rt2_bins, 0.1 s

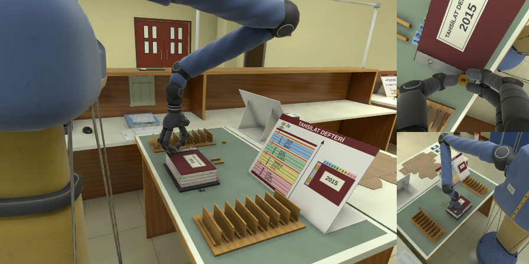R 369 -409 891, 0 0 -100, -61 79 0, 14, tips 0 -20 158, 15 15 160, -15 18 161. Base. Camera -664 -378 1333, 94 -12 -33, -12 -99 3

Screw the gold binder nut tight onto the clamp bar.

0 128 128 128 128 128 91 255 128 128 128 128 128 128 128 128 128 128 128 128
